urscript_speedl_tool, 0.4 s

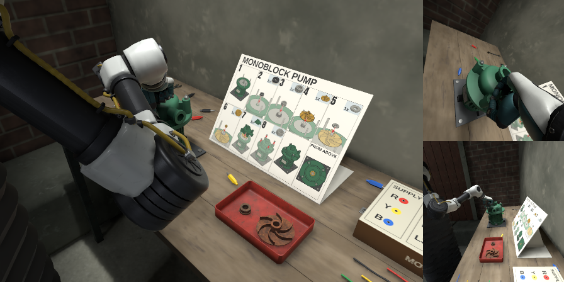R -155 399 718, 0 100 9, -8 -9 99, 2, tips 18 34 106, 18 58 108, 7 43 69, -10 40 61, -21 40 55. Base. Camera 592, -1 57 82, 100 1 0

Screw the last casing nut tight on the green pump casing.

speedl(in_tool([-0.001, -0.006, 0.000, -0.01, -0.01, 2.09]), a=5)
rq_move(255)
set_thumb([0.000, 0.000, 0.000])
set_index([0.000, 0.000, 0.000])
set_middle([0.000, 0.000, -0.011])
set_ring([0.000, 0.000, -0.006])
set_little([-0.002, 0.001, -0.008])
set_base([0.000, 0.000, 0.000])
